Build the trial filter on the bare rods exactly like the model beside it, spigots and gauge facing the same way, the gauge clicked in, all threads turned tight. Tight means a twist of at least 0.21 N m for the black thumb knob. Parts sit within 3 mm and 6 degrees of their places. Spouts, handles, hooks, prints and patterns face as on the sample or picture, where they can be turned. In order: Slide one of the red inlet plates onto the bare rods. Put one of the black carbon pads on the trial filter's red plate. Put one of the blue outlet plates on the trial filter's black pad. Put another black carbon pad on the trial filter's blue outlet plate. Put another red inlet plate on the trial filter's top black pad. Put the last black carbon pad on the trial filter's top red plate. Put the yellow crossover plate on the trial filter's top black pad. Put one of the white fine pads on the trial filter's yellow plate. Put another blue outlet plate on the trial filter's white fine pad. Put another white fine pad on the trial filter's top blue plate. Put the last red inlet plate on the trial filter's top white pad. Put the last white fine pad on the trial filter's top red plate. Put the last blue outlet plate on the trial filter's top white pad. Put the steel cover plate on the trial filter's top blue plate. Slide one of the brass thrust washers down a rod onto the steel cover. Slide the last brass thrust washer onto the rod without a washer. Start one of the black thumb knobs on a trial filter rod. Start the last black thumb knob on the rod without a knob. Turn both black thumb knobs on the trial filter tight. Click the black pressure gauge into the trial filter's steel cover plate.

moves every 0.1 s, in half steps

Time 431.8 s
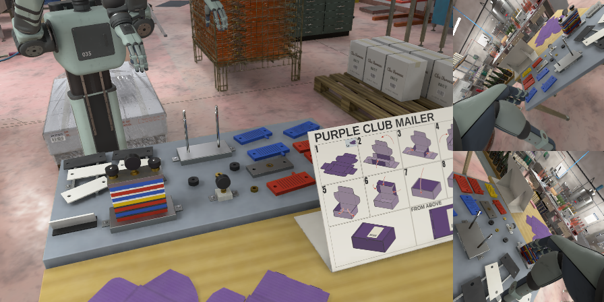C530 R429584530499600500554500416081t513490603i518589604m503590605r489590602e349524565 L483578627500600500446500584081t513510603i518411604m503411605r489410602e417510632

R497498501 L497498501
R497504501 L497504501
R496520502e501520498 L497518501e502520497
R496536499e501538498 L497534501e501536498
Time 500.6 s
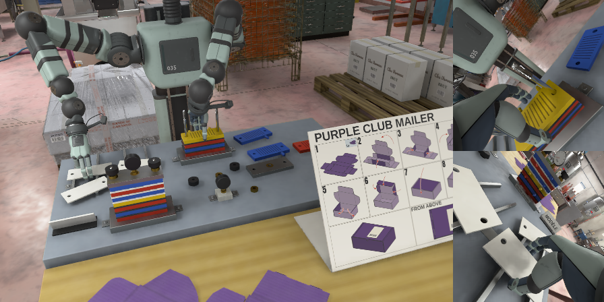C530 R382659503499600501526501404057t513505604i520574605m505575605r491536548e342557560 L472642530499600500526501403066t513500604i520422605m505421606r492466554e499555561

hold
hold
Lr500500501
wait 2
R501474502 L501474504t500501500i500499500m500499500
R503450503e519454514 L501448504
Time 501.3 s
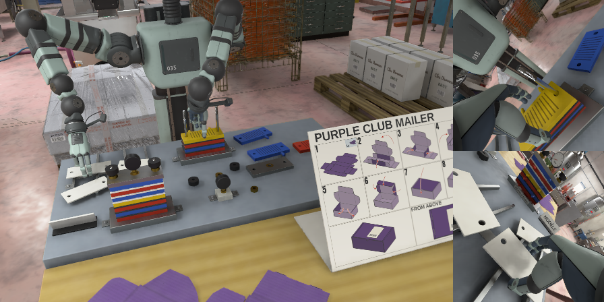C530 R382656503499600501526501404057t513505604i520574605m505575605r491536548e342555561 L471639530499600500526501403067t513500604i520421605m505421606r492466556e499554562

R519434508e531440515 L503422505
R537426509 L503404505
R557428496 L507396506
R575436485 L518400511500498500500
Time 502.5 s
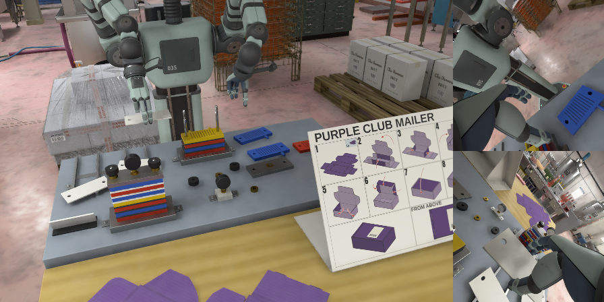C530 R437616510500600501527501404057t512505604i520574605m505575605r491536548e388522567 L505626552499600500544501410068t513501604i520421605m505420606r492466556e513531582

R598484558e571488514 L540590526500494500500e500530463
R594498563e557502492 L538588526500494500500e504536459
R588506563e550512477 L533578524e504538464
R581506557e559510490 L526562518499496498500
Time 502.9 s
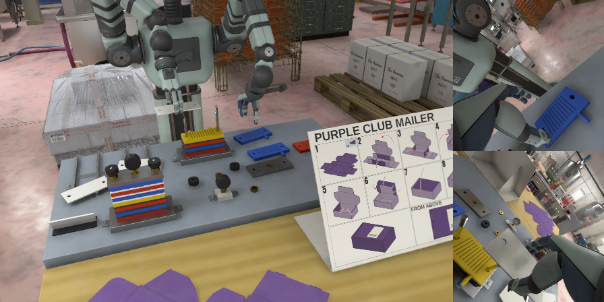C530 R458616522500600501527501404057t512505604i520574605m505575605r491536548e401521568 L513645557499600500547501412068t513501604i520421605m505420606r492466556e513539574

R574504545e567506505 L519544514
R568504530e563508506 L511526512
R551504517 L504512507
R531502509t501509500 L499502502500498500500
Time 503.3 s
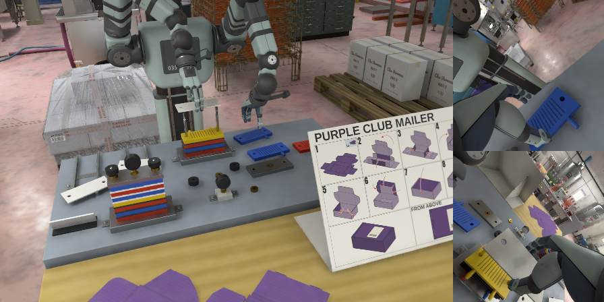C530 R471617528500600501527501404057t512505604i520574605m505575605r491536548e414522569 L516650558499600500548500412068t513501604i520421605m505420606r492466556e514542571

R513500506
hold
R498498501
hold
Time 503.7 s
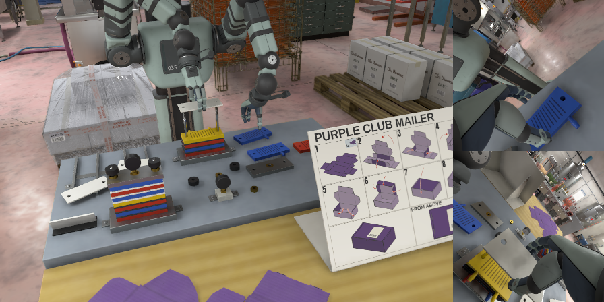C530 R472617528500600501527501404057t512505604i520574605m505575605r491536548e416523569 L515650558499600500549500413068t513501604i520421605m505420606r492466556e514542571

hold
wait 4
R496500501 L496498499
hold
hold
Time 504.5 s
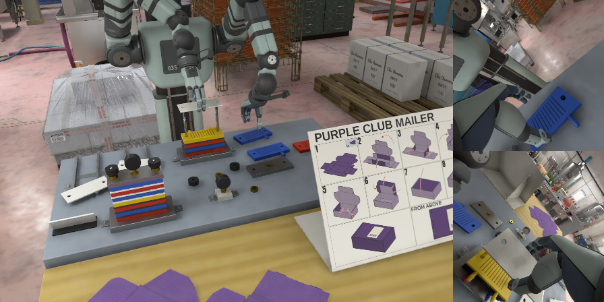C530 R472617528500600501527501404057t512505604i520574605m505575605r491536548e416523569 L515650558499600500549500413068t513501604i520421605m505420606r492466556e514542571

hold
R498500501 L499514504
R499504502 L497530503
R499508502t502509500m499495500 L498536501
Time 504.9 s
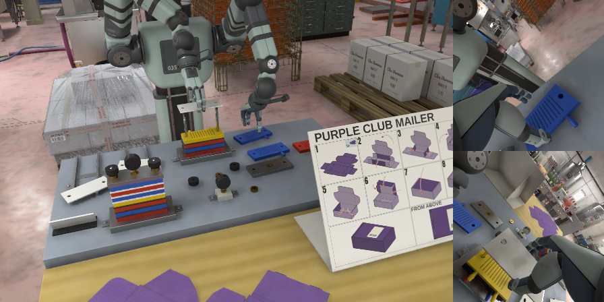C530 R472618528500600501527501404057t512505604i520574605m505575605r491536548e416523569 L515654558499600500549501413068t513501604i520421605m505420606r492466556e515545570

R499508502 L498536499
R498508501 L500528500
R497506503 L499518502
R497506503 L497510503
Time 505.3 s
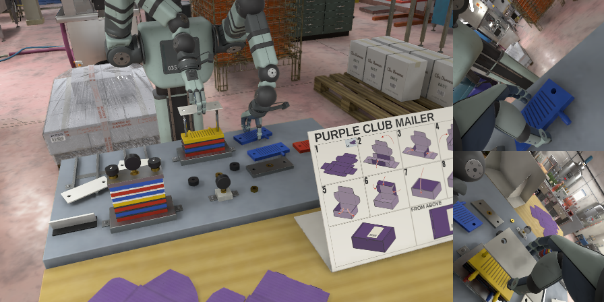C530 R472620528500600501527501404057t514504604i520574605m504574605r491536548e417523568 L515660558499600500549501413068t513501604i520421605m505420606r492466556e515549566

R499506502 L498504501
hold
Rt499509500m500496500 L499500502
hold
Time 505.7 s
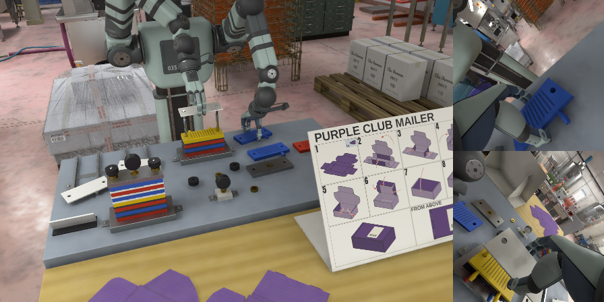C530 R472621528500600501527501404057t513504604i520574605m504574605r491536548e418524568 L515660558499600500549500413068t513501604i520421605m505420606r492466556e515550566

hold
R498510501t500511500m500495500 Lt500498500i500502500m500501500
R498522501t500517499i500492500m500492499 Lt500494500i500506500m500505500
R498526501t501519498i500491500m500491498
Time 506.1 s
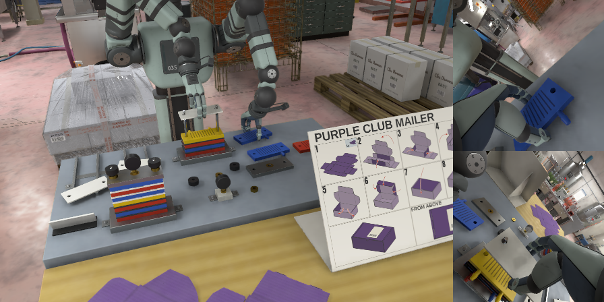C530 R472624528500600501527501404057t512505604i520574605m505574606r491536548e419525567 L515660558499600500549500413061t513498604i520425605m505423606r492466556e515550566

R498528501i500490500m500490498r500501499 Lt500495500i500506500m500505500
R497532503t501519498 Lt500495500i500506500m500505500
R497538503i499490500 Lt500495500m500505500
R498548501 Lt499500500i499500500m500505500
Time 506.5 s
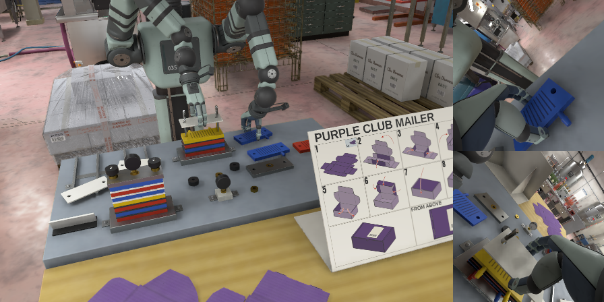C530 R472632528500600501527501404056t512505604i520574605m505574605r491537547e424528564 L515660558499600500549500413054t513495604i520428605m505428606r492466556e515550566

R499554502 Lt500496500i499502500m500501499
R499546502 Lt500489500i499505500m500504499r500500498
R498534499 Lt501481499i500509500m500506499
R498520501 Lt501481499i500509500m500508499r500500497
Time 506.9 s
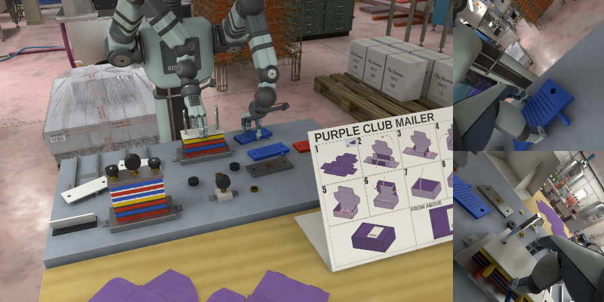C530 R472641528500600501527501404056t512505604i520574605m505574605r491537547e430534560 L515660558499600500549500413053t512493605i520429605m505428605r492466554e515550566

R497508503 Lt501481498i500510499m500509498
R498502501 Lr500500498
R498500501 Li499510499m499509499r500500498
Lr500500498
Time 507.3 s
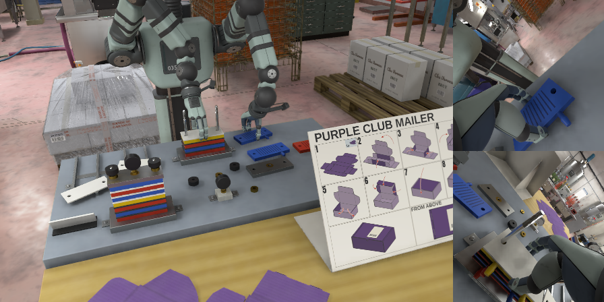C530 R472642528500600501527501404056t512505604i520574605m505574605r491537547e431535560 L515660558499600500549500413052t512493605i520429605m505428605r492466551e515550566

hold
Rt500514499i500493500m500493499 L498494501r500500498
Rt500505500i500498500m500498500 L498476501
Rt500499500i500501500m500501500 L498452501
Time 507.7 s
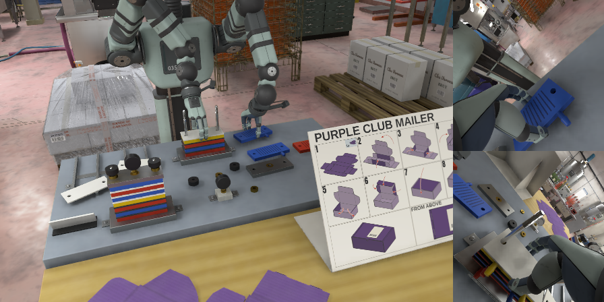C530 R472642528500600501527501404058t512504604i520574605m505575605r491537547e431535560 L515657558499600500549500413052t512493605i520429605m505429605r492466549e515548567

L496432501501494498500r500499498
Ri500501500m500501500 L490416497502486499500
R498496501t500499500i500501500m500501500 L485404494502474501500
Rt500497500i500503500m500503500 L480398490500464500500
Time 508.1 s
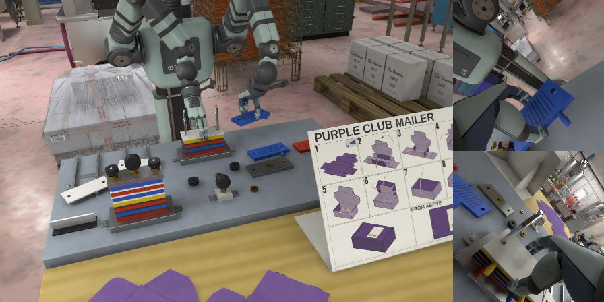C530 R472642528500600501527501404061t512503604i520576605m505576605r491537547e431534560 L513638556500600501561501421052t512493605i520429605m505429605r492465548e517537577

R499496502t500493500i500506500m500506500r500499502 L478396489501460498500r499499499
R499490502m500506500r500498505 L477396487502456499500
R498472501t500496500m500503500r501498505 L470408483502442499500
R498452501r501498506 L462426479501428498500
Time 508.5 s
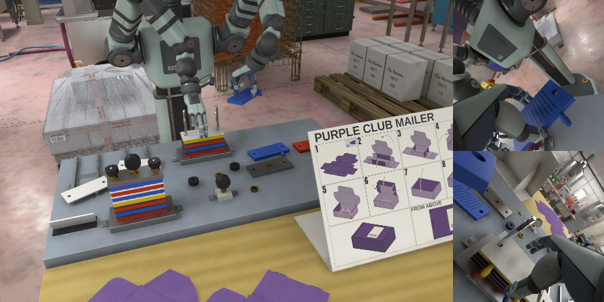C530 R472638528500600501527501404073t512496604i520582605m505582605r492534552e429533561 L507617552501600502587500451052t512493605i520429605m505429605r491464547e528529594

R499426504t500501500 L457458475500420500500e555502554
R497406503 L456486473500418500500
R490396499 L456498473500416500500
R476402495500502500500e424470517 L454500472498416499500
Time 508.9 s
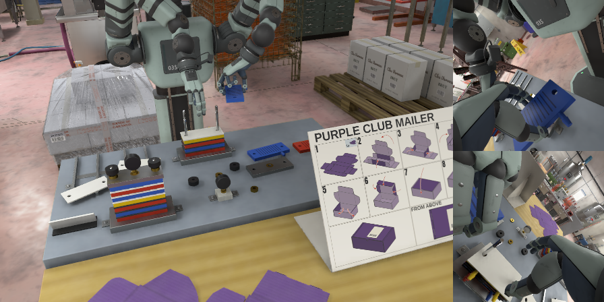C530 R471617528500600500527500404072t512497604i520582605m505582605r492533555e417523568 L498614546501600502599499512052t512493605i520429605m505429605r491464547e536528604

R440434485500508500500r500500501e415486492 L454502472499416498500
R407470469500512500500e408500473 L454502472501416498500
R401502452500512500500e417516457 L455500470498416499500
R410526445500512500500e439524453 L455500470498416499500
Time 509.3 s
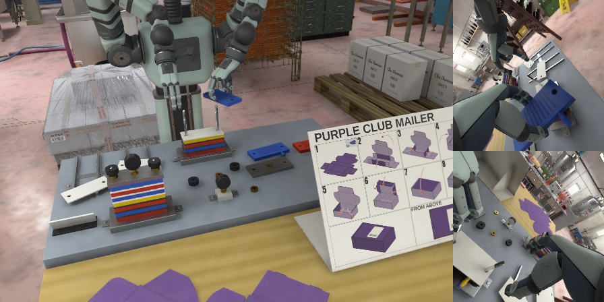C530 R452613520500600501518501402072t512497604i520582605m505582605r492533556e397523564 L488615540501600502572497569052t512493605i520429605m505429605r491464547e531524608

R426550445500512500500e465530450 L456500466498416499500
R439566451500510500500e482536447 L456500464498416499500
R439576466499510502500e484540449 L458502473498416499500e408488473
R432580482498508501500 L459502482500418500500e433502466
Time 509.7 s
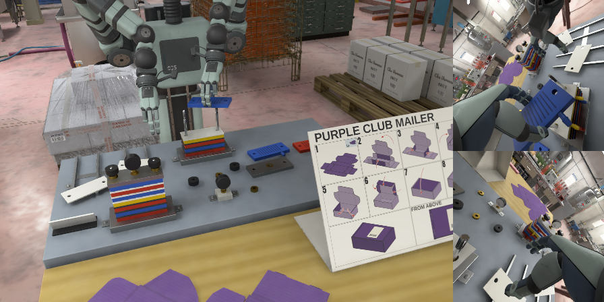C530 R437628510500600501511501401072t512497604i520582605m505582605r492533556e391530553 L479616533502600502516497599052t512493605i520429605m505429605r491464547e511519604

R429580500498508499500 L465500485499428502500e448510458
R430576511500508500500e480532467 L471498485498442501500e460516453
R440566512500506500500e485532473 L480500490498458499500e473518459
R454552507498504499500 L491500495500472500500e476512474
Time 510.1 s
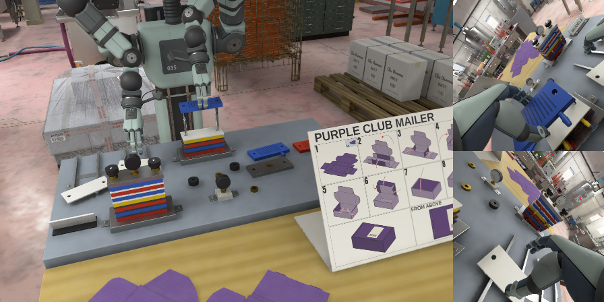C530 R423644512500600501506501400072t512497604i520582605m505582605r492533556e386538545 L473616530501600502477498597052t512493605i520429605m505429605r491464547e502522595

R470538504500504500500 L498498499500486500500e484504489
R484524499 L499498502
R494510500
R499500502
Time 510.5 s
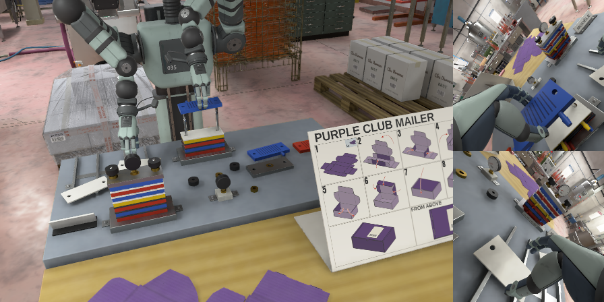C530 R419649511500600501504501400072t512497604i520582605m505582605r492533556e383542541 L473616529501600502474498596052t512493605i520429605m505429605r491464547e500522594

hold
hold
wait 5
R504498501 L505498504
R506498502
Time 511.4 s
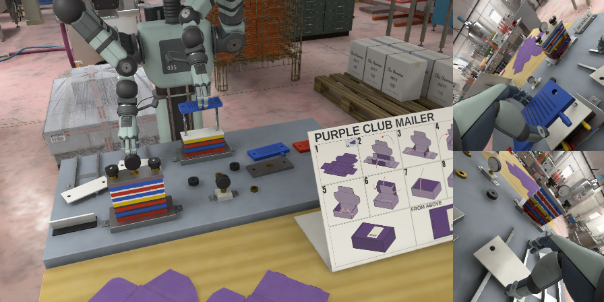C530 R420649511500600501504501400072t512497604i520582605m505582605r492533556e383542541 L473616530501600502474498596052t512493605i520429605m505429605r491464547e500522594

hold
hold
hold
R499512504 L499498502499500502500
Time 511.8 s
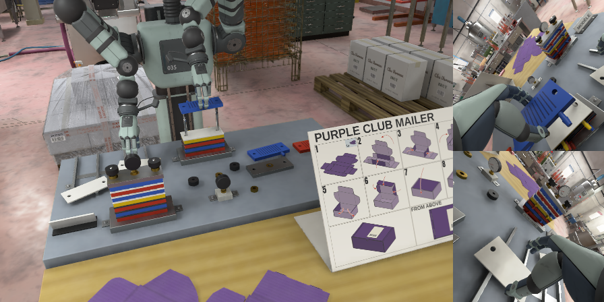C530 R420649511500600501505501400072t512497604i520582605m505582605r492533556e383542541 L473616530501600502474498597052t512493605i520429605m505429605r491464547e500522594

R501528504 L499498502497500503500
R501536502 L501498502496498505500
R502536501 L502498501496498505500
R501528502 L501502502
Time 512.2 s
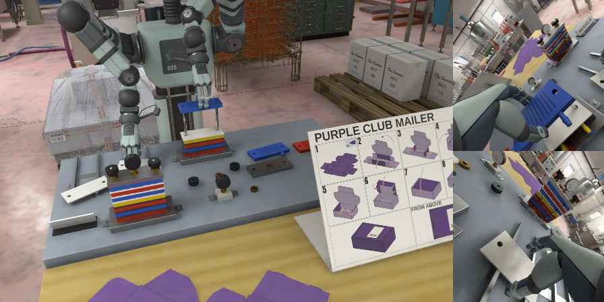C530 R420657511500600501505501400072t512497604i520582605m505582605r492533556e386548537 L473616529498600500473500596052t512493605i520429605m505429605r491464547e501522594

R501518502 L501506504
R501510502 L499506502
L499506502
R499500502 L501506502
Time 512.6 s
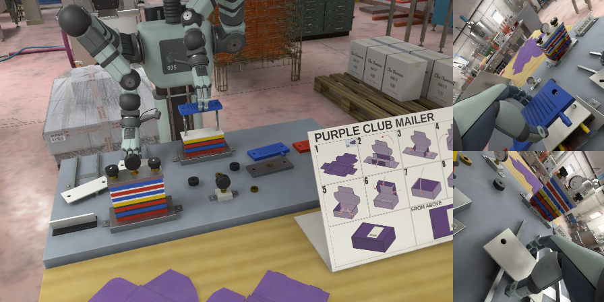C530 R420659511500600501505501400072t512497604i520582605m505582605r492533556e387550535 L473618529498600500473500596052t512493605i520429605m505429605r491464547e501523593

L503506503
L501502502
hold
hold
hold
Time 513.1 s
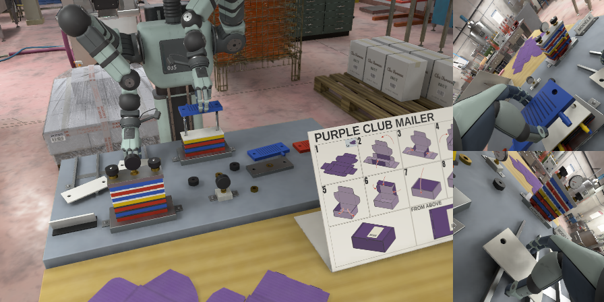C530 R420659511500600501505501400072t512497604i520582605m505582605r492533556e387550535 L473619529498600500473500596052t512493605i520429605m505429605r491464547e501523592

Rt500505500i500496500m500496500 L501508502t501485499i499508500m501507499
Rt500507500i500494500m500495500 L499520502t501487499i499507500m501506499
Rm500495500 L499524502t500488499m501505499
Rt500506500i500494500m500495500 L501524502t500489500i499507500
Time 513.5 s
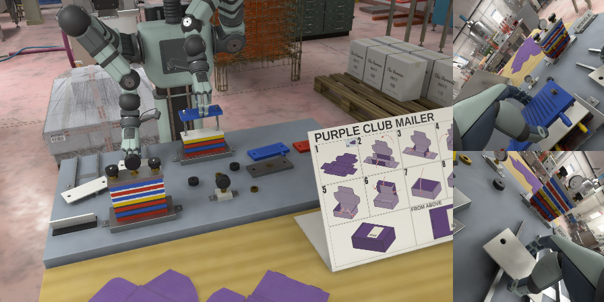C530 R420659511500600501505501400061t512503604i520576605m505577605r492533556e387550535 L473623529498600500473500596053t512494604i520429605m506428605r491464547e500524590

Rt500506500i500494500m500495500 L501526504t500490500i499506500m500504500
Rt500501500i500499500m500495500 L501532504
Rt500505500i499498500m500499500 L501546502i500505500
Rt501510501i499496501m500498500r500500498 L501556502t501490500
